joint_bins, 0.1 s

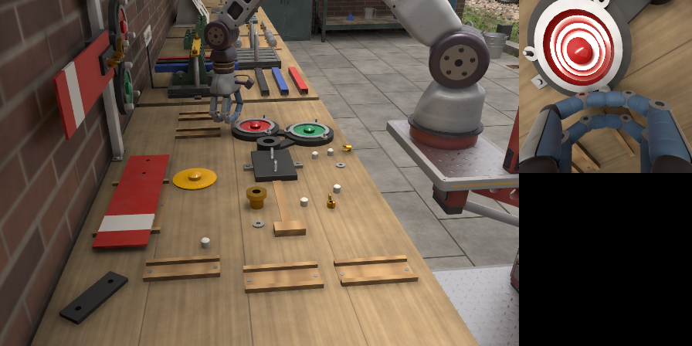R joints 24 43 97 0 41 -85, 815 -240 32, -2 1 -100, 50 87 0, 0, tips 19 -5 127, 18 6 127, -18 5 130, -18 -5 130. Torso joints 404. Base. Camera 833 1011 522, -8 -88 -47, -100 9 -1

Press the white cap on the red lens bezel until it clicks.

128 124 131 127 128 131 0 128 118 132 128 141 135 128 142 136 128 114 136 128 128 128 128
